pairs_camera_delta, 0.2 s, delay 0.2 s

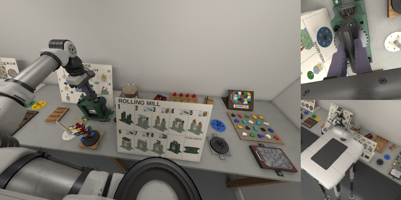R -333 -41 548, 0 69 72, -12 71 -69, 13. Base. Head 9 46. Camera 1458, 0 -70 -72

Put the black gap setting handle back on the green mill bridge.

position x=-6 y=+0 z=+1 rotation rx=+0.0 ry=-0.4 rz=+0.0 grip=-13 | base forward=+0 left=+0 turn_left=+0.0 | head pan=-0.2 tilt=+0.0
